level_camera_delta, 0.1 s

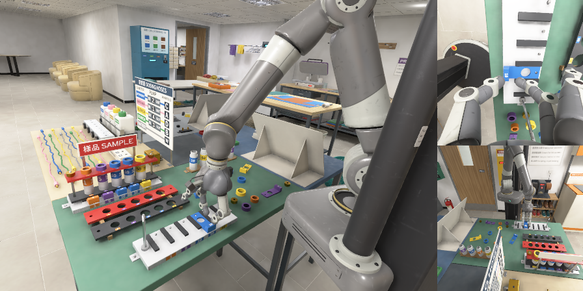R 11 470 593, -3 100 3, -63 -5 77, 21, tips 0 -23 176, 30 109 169, 0 21 178, -30 109 169. Base. Camera 1347, 3 37 93, 100 -8 0

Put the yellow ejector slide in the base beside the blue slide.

R488473537500511500502t500499500i500512491m500501500r500512491 B500500500
